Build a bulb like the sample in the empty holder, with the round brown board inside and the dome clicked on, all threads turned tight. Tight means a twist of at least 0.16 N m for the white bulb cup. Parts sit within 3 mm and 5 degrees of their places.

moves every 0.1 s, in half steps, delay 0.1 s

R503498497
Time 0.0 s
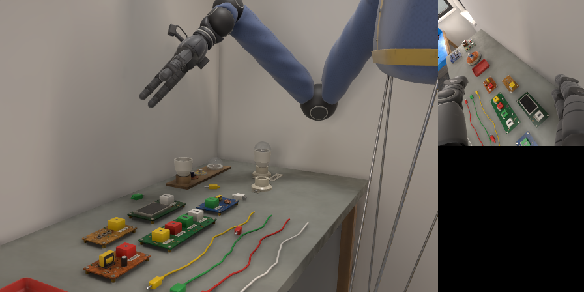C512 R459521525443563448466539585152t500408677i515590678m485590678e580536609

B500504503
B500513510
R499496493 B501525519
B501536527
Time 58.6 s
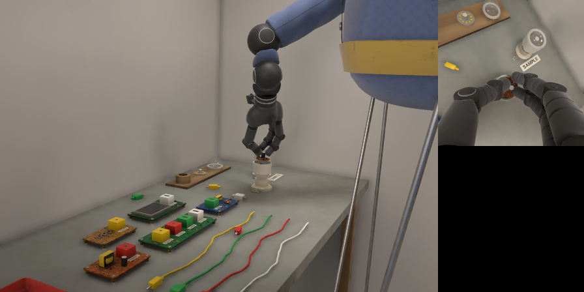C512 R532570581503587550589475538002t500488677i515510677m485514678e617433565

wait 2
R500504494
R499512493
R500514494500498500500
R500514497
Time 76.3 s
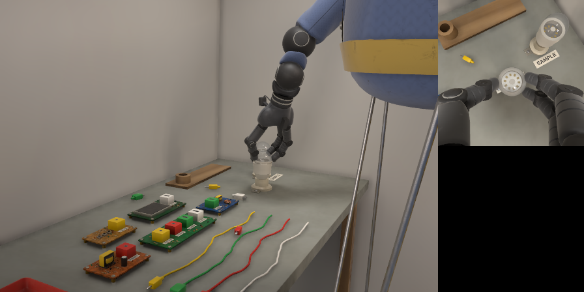C512 R533574578481591537588498548042t500468676i515533678m485532678e623412563

R501518499
hold
R500516500
hold
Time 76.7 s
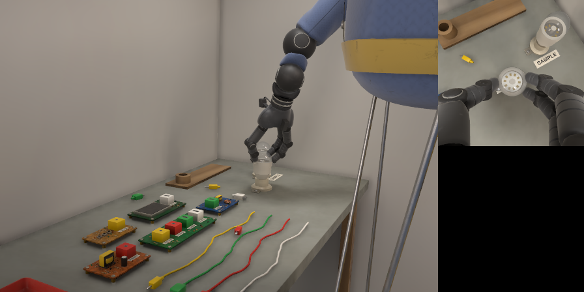C512 R533575578481590538588498548043t500468676i515534678m485533677e623413563

hold
R501508499
R501500499
R501494499
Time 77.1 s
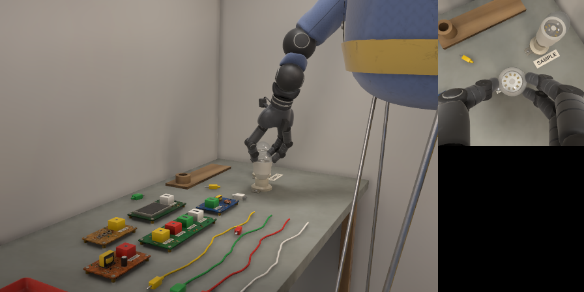C512 R533575578481591538588498548043t500468676i515534678m485533677e623413563

R501490499
R500490497
R500490497
hold
hold
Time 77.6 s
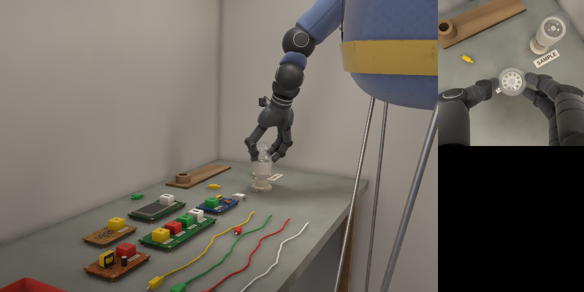C512 R533574578481591537588498548042t500468676i515533678m485532678e623412563

R500496497
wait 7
Rt500514496i500489498m500489498
Rt500507498i500495499m500495499
Rt500499500i500501500m500501500
Rt500498500i500501500m500501500
Rt500497500i500503500m500503500
Rt500496500i500503500m500503500
Rt500495500i500505500m500505500
Ri500502500m500505500
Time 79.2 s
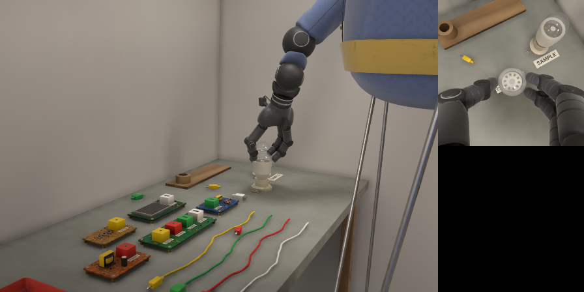C512 R533574578481591538588498548049t500464676i515536678m485535678e623412563

Rt500499500m500501500
R502486496t500491500i500507500m500508500
R502468496t500487500i500512500m500511500
R505450487503500500500
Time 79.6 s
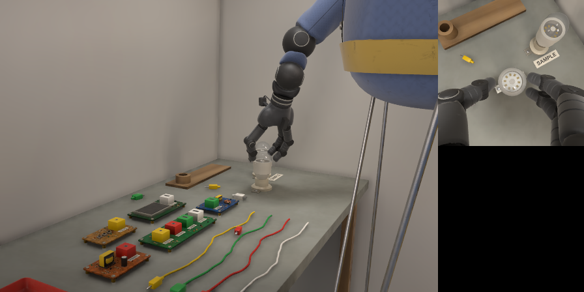C512 R533572578481591538588498548063t500457677i515542678m485542678e624409562

R506436475m500506500
R512424458506500500500
R520416437508502500500
R523424428507502502500
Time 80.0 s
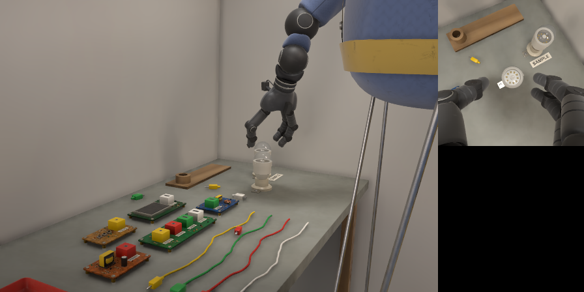C512 R535560573481590540588497548079t500449676i515550678m485550678e626400560

R520440431506500500500
R517458445
R512474461503500500500
R508486476
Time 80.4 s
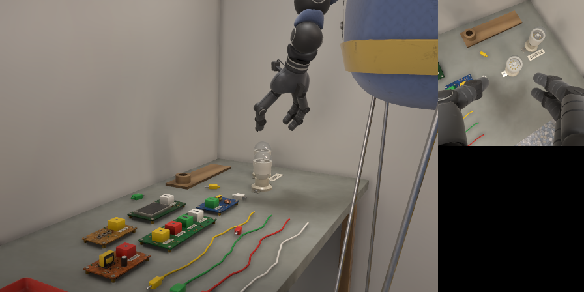C512 R539546559481588544588495548079t500448676i515550678m485550678e628390557

R503494489
R500496494
hold
hold
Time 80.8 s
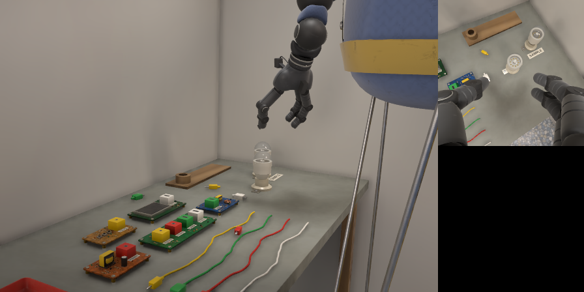C512 R540545557481587545588495548079t500448676i515550678m485550678e628389557

hold
hold
hold
hold
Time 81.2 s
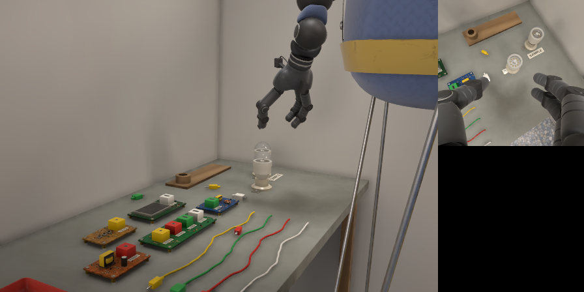C512 R540545557481587545588495548079t500448676i515550678m485550678e628389557

hold
hold
hold
hold
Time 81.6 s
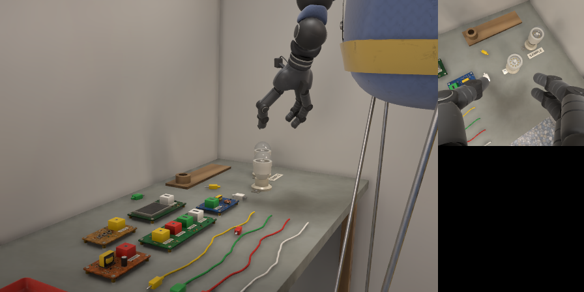C512 R540545557481587545588495548079t500448676i515550678m485550678e628389557

done
